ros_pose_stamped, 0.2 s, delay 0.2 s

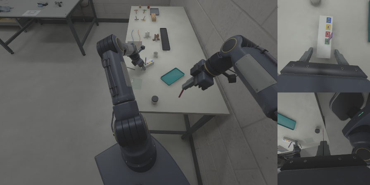R 362 236 292, -28 29 -92, -71 -70 0, 0. L 418 688 29, 43 5 -90, 10 -100 0, 75. Camera 10 65 719, 30 49 -82, 85 -52 0
right_pose: {position: {x: 0.3619, y: 0.2364, z: 0.2923}, orientation: {x: -0.903, y: 0.377, z: 0.187, w: 0.080}}
right_gripper: {position: 0.0003}
left_pose: {position: {x: 0.4177, y: 0.6883, z: 0.0287}, orientation: {x: -0.974, y: -0.047, z: -0.220, w: 0.013}}
left_gripper: {position: 0.0747}

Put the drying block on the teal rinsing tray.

right_pose: {position: {x: 0.3611, y: 0.2363, z: 0.2925}, orientation: {x: -0.903, y: 0.377, z: 0.188, w: 0.080}}
left_pose: {position: {x: 0.4225, y: 0.6889, z: 0.0200}, orientation: {x: -0.974, y: -0.047, z: -0.221, w: 0.014}}
